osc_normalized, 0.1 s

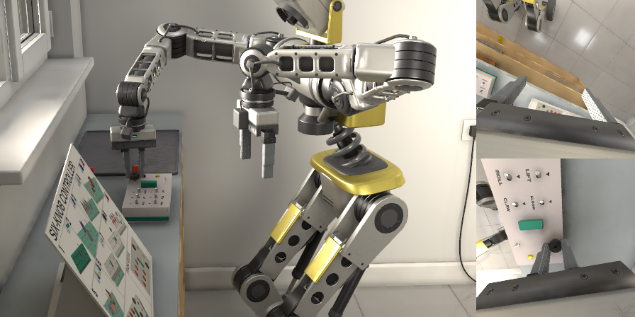R 481 -131 63, 0 0 -100, 99 -14 0, 23. L 321 311 223, 0 0 -100, 0 100 0, 110. Base. Camera 830 1588 710, -33 -89 -33, -94 34 1

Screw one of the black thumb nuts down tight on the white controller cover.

[-0.002, 0.000, -0.001, -0.006, -0.001, -0.278, 0.99, 0.000, 0.000, 0.000, 0.000, 0.000, 0.000, -1.00, 0.000, 0.000, 0.000]
